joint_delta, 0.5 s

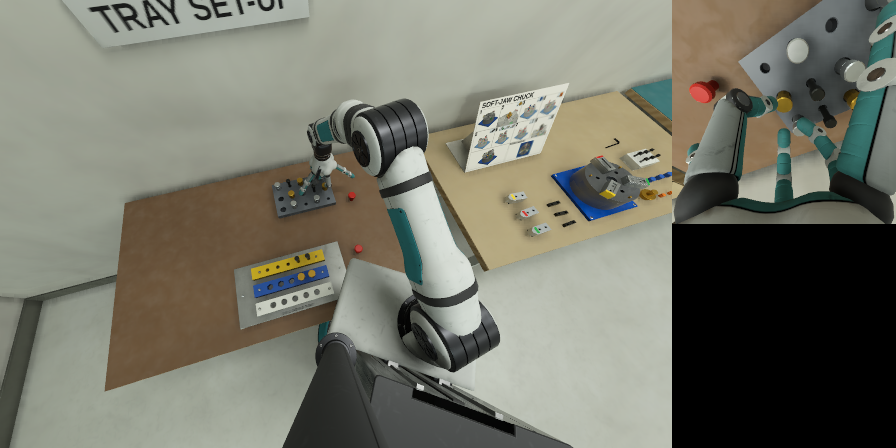R joints -43 53 82 0 45 3, 517 422 89, 0 0 -100, 77 63 0, 35, tips 0 -26 146, 113 -36 129, 15 21 146, -15 21 147, -113 -36 129. Torso joints 803. Base. Head 18 66. Camera 0 208 875, 39 12 -91, 30 -95 0

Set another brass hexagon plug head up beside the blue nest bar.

R500529492499479500501t500501500i500499500m500500500r501499500l500500500 B500500500
